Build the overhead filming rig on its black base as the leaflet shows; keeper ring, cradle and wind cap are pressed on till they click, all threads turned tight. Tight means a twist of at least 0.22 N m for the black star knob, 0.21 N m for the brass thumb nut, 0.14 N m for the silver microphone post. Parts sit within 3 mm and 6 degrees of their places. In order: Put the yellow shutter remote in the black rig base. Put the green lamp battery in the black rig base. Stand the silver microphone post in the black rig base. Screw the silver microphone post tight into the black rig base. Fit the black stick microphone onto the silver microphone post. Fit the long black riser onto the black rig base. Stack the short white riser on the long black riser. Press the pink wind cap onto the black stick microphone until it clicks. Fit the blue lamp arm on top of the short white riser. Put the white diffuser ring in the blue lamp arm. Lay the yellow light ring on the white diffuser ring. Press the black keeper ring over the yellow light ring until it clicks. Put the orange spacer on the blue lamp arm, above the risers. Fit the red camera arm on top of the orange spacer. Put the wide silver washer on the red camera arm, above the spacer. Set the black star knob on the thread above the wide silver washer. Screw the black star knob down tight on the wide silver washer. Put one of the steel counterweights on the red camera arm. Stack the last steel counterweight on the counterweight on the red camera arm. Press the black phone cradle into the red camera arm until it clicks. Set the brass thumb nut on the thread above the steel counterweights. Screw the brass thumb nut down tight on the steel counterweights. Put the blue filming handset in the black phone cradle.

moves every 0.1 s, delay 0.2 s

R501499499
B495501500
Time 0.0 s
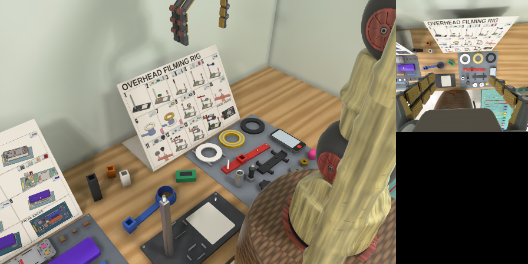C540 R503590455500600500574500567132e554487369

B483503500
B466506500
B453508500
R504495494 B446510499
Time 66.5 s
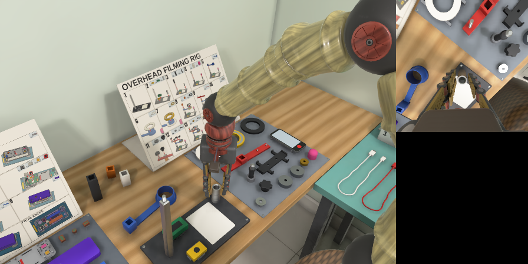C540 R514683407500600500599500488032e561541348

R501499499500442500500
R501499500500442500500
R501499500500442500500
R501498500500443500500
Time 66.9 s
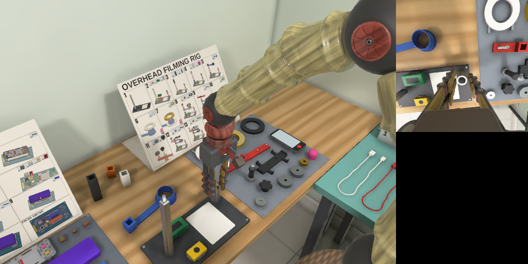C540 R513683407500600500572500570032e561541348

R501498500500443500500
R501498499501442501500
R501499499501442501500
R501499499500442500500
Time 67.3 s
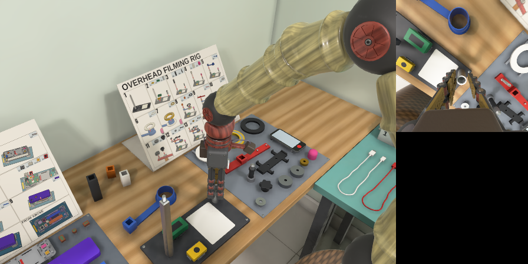C540 R514683407500600500500500600032e561541348

R501499500500442500500
R501499501500447500500
R502498500500467500500
R501498500
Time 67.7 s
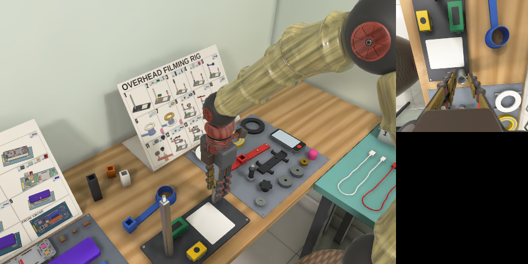C540 R513683407500600500435500576032e561541348

hold
hold
R501499500500500500485
hold
hold
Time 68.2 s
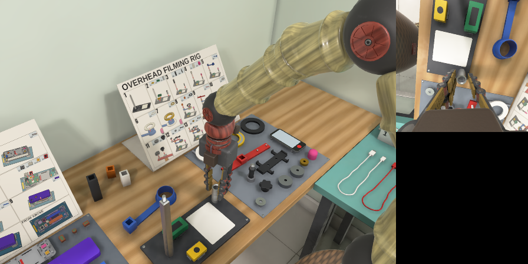C540 R513683407500600499416501554032e561541348

R501498499
hold
hold
hold
hold
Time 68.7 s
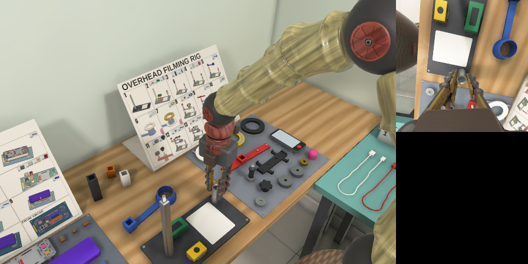C540 R514683407500600499416501555024e561541348

hold
hold
R501499500501500501490
R501499500501514501500
R501499500500536500500
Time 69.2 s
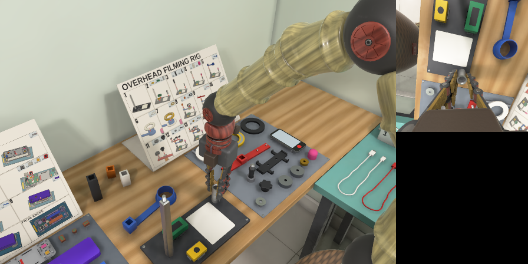C540 R514683407500600499416501555023e561541348

R501499500500553500500
R501499500500558500500
R501499500500558500500
R501499500500558501500
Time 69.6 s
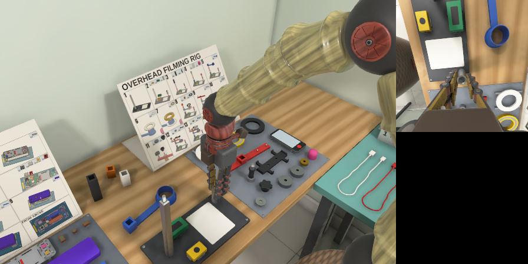C540 R514683407500600500445500583023e561541348

R501499500500559500500
R500499500500559500500
R500499500500559500500
R500499500500559501500
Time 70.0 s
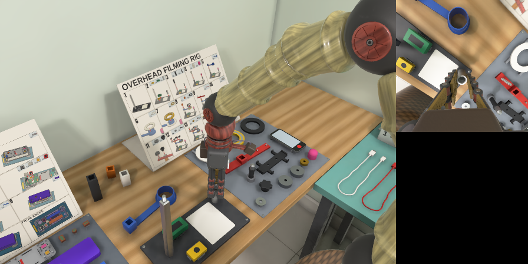C540 R514683407500600500522500597023e561541348

R500499500500559501500
R500499500500558501500
R500499501500551501500
R500499501500540501500
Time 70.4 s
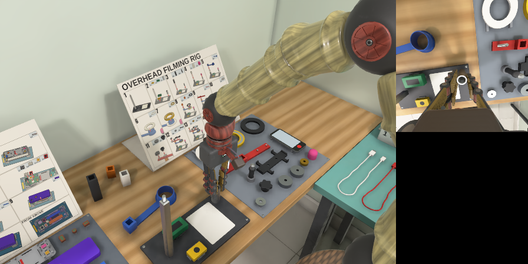C540 R514683407500600500581500559023e561541348

R500499501500532500500
R500499501500529500500
R500499501500528501500
R500499501501528501500
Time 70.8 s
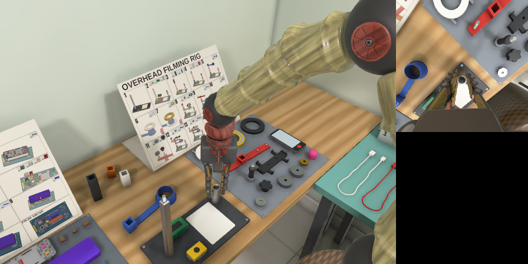C540 R514683407500600500600500493023e561541349

R500499501501528500500
R500499501500528500500
R501499500500492500500
hold
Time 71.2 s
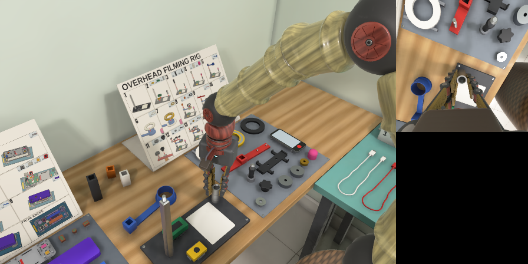C540 R514683407500600500590499456023e561541348

hold
hold
hold
R501499500500507501500
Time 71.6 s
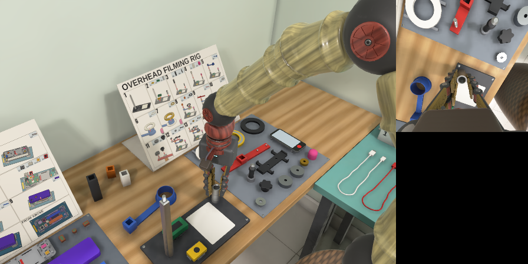C540 R514683407501600499592499462023e561541348

R501499500500514500500
R501499500500519500500
R501499500500518500500
R501499500500512500500
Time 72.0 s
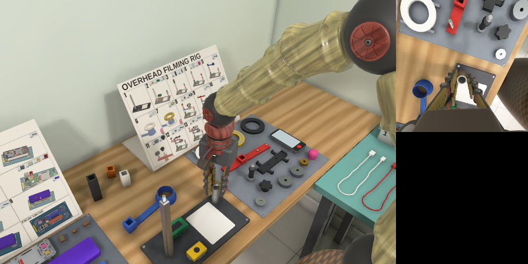C540 R514683407501600499587499451023e561541349

hold
R501498500500502500500
hold
hold
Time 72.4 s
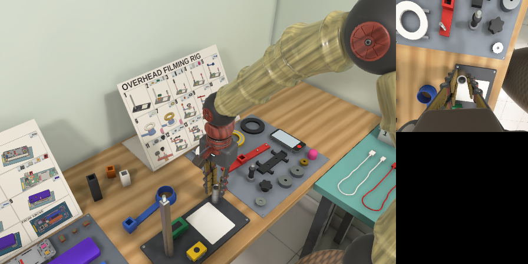C540 R514683407501600499580499440023e561541348

R501498500500501500513
hold
hold
hold
hold
